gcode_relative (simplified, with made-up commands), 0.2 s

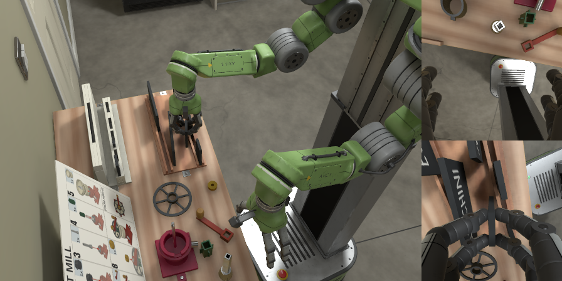R 407 -225 971, 0 0 -100, -92 38 0, 3, tips 18 -9 146, 18 10 147, -18 10 146, -18 -9 146. L 405 217 1085, 0 0 -100, 0 -100 0, 126, tips 18 74 147, 18 -74 147, -18 -74 147, -18 74 147. Base. Camera 711 542 2009, -27 -53 -80, -90 43 2

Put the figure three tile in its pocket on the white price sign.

T1 G91 G1 X2.7 Y-0.6 Z32.9 A0.0 B0.0 C0.5 S0.0
T1 M100 (thumb) 0.0 1.5 -0.9
T1 M100 (index) 0.0 -1.8 -1.4
T1 M100 (middle) 0.0 -2.2 -1.3
T1 M100 (ring) 0.0 2.2 -1.3
